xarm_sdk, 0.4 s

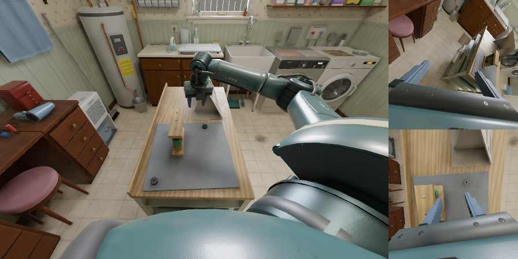R 552 -344 212, 30 -11 -95, -36 -93 0, 54. L 355 414 347, 65 -41 -64, -23 -91 35, 110. Base. Head -32 44. Camera 98 -44 573, 61 -38 -70, -54 -84 0
right.set_servo_cartesian([552.3, -344.1, 211.6, -179.9, -18.7, -21.0])
right.set_gripper_position(414)
left.set_servo_cartesian([354.5, 413.5, 346.5, 151.4, -43.1, 6.3])
left.set_gripper_position(850)
base.move(0.0, 0.0, 0.0)
head.move(-32.4, 44.2)

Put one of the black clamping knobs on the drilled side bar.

right.set_servo_cartesian([554.2, -389.2, 136.1, -180.3, -19.9, -15.2])
left.set_servo_cartesian([354.7, 413.4, 346.5, 151.5, -43.1, 6.3])
base.move(0.0, 0.1, 0.0)
